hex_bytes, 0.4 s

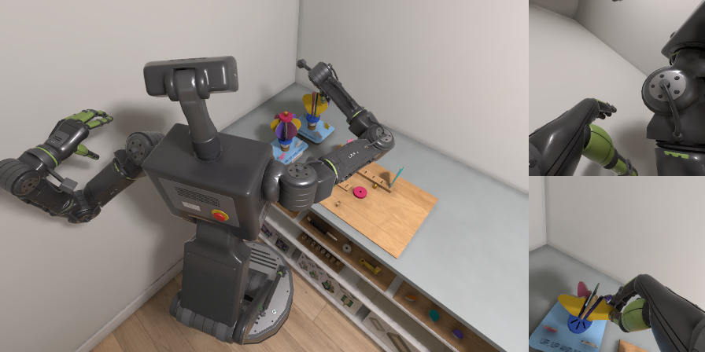R 224 684 928, -5 99 16, 75 -7 66, 0, tips 15 39 124, 24 53 126, 6 55 125, -10 40 63, -21 39 57. L -480 506 547, 9 71 69, -41 66 -63, 96, tips 15 12 123, 21 -106 124, 4 -106 125, -13 -107 122, -28 -104 102. Base. Camera 879, -3 79 62, 100 4 0

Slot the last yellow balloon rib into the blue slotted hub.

81580C81F800800800FFF800800800800800800800800800800800800800800800800800800800800800000800800800800800800800800800800800800800800800800800800
